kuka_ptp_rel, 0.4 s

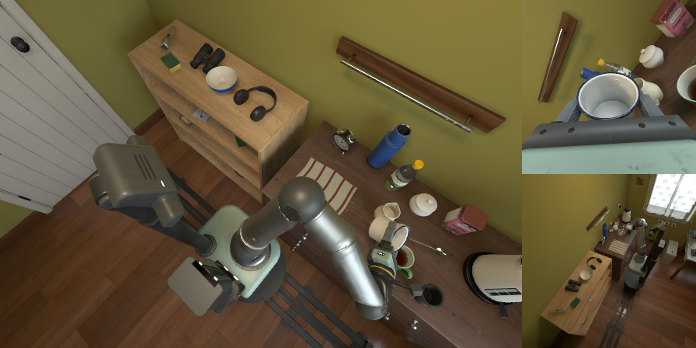R joints 18 20 -67 127 95 96 -80, 346 -339 1070, 97 12 -19, -8 -60 -80, 80. Torso joints 427. Base. Camera -5 -124 1844, 29 27 -92, 65 -76 -2

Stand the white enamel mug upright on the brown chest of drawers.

PTP_REL {A1 -4.49, A2 -2.04, A3 -1.13, A4 3.00, A5 -8.35, A6 -2.13, A7 -34.00}
GRIP(69.8)
SET_torso({t1 0.8})
